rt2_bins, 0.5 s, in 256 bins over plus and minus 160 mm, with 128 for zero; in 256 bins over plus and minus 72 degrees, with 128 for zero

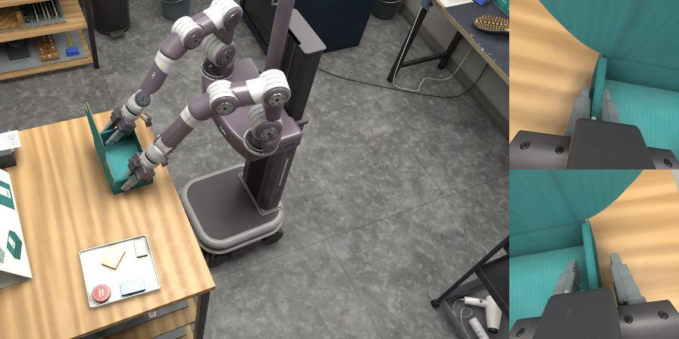R 522 -120 842, 67 -2 -75, -2 -100 0, 44. L 534 100 838, 67 -1 -74, -2 -100 0, 14. Base. Camera 768 1115 2400, -36 -47 -81, -88 45 13

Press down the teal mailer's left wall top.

0 127 128 129 128 128 128 136 128 128 120 128 128 128 224 128 128 128
